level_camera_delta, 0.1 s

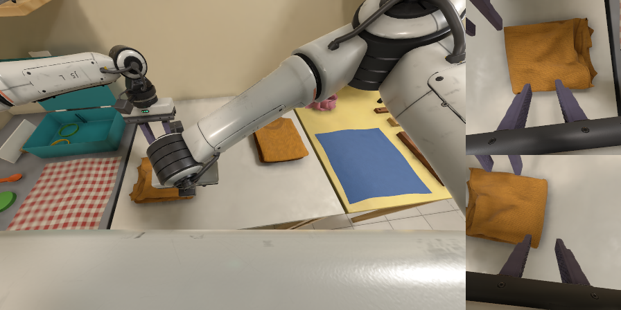R -116 438 181, -13 96 26, 99 10 13, 46. L -227 432 303, 3 97 -23, -99 0 -13, 46. Base. Head 0 57. Camera 1322, 0 84 54, 100 0 0

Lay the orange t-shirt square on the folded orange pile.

R497500500 L511500501500500501500 B500500500
